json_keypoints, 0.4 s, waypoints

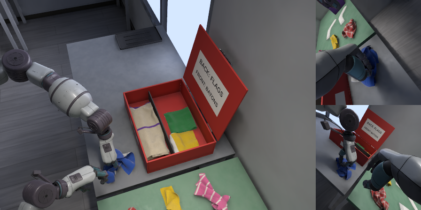R 736 -197 189, 25 7 -97, 93 26 26, 40, tips 21 28 153, 30 88 155, 6 88 154. L 823 -24 41, 10 28 -96, -3 96 28, 0, tips 22 -50 151, 30 -69 153, 6 -73 153. Base. Camera 838 -705 1254, 20 59 -78, 95 -32 0
{"right": {"points": [705.8, -206.2, 304.9, 707.8, -205.2, 181.3, 763.5, -189.6, 196.8], "thumb": [21.3, 27.7, 152.9], "index": [29.9, 88.2, 154.6], "middle": [5.9, 87.9, 154.1]}, "left": {"points": [811.0, -56.8, 155.4, 822.3, -13.9, 43.4, 822.9, -33.2, 37.9], "thumb": [22.3, -50.2, 151.1], "index": [29.8, -68.8, 153.2], "middle": [5.7, -72.5, 153.0]}, "base": [0.0, 0.0, 0.000]}

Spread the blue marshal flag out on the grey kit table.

{"right": {"points": [705.8, -206.4, 304.9, 707.8, -205.3, 181.3, 763.7, -189.7, 196.9], "thumb": [21.5, 28.3, 152.9], "index": [29.8, 87.4, 154.5], "middle": [5.9, 88.0, 154.0]}, "left": {"points": [811.3, -61.3, 155.4, 821.9, -14.2, 45.1, 822.6, -33.2, 38.9], "thumb": [23.3, -59.1, 148.1], "index": [29.6, -62.3, 151.2], "middle": [5.8, -71.5, 152.3]}, "base": [-0.1, 0.0, 0.000]}
